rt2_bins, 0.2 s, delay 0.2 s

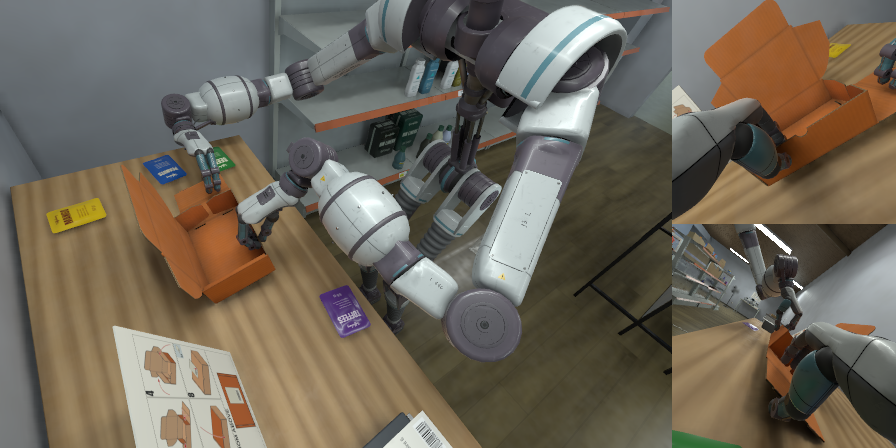R 600 -311 827, 3 59 -81, 4 81 59, 68, tips 21 14 153, 30 102 154, 6 103 154. L 578 -24 883, 1 1 -100, -100 6 -1, 0, tips 21 -50 152, 29 -67 154, 5 -67 154. Base. Camera 804 499 1562, -46 -51 -73, -83 54 14

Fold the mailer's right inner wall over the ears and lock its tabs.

0 128 130 133 130 128 128 109 128 128 128 128 128 128 128 128 128 122 128 113 128 128 128 255 128 128 128 128 128 128 128 128 128 128 128 128
